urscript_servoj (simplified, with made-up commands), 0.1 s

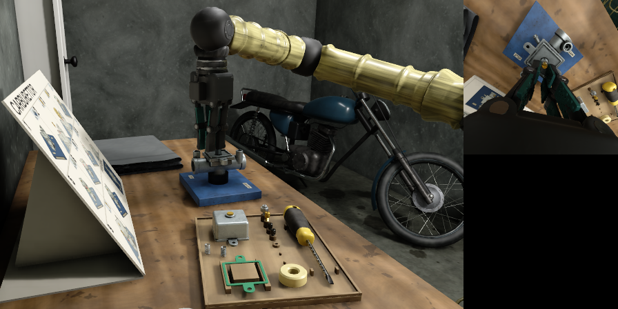R joints 106 48 89 104 103 97 -165, 721 -208 938, 1 0 -100, -66 75 0, 13. Torso joints 448. Camera 746 655 1164, -8 -96 -28, -100 8 1
servoj([1.8521, 0.8422, 1.5456, 1.8187, 1.7931, 1.6985, -2.8773])
rq_move(225)
set_torso([0.448])

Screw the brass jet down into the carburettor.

servoj([1.8666, 0.8471, 1.5255, 1.8166, 1.7983, 1.6896, -2.6690])
rq_move(255)
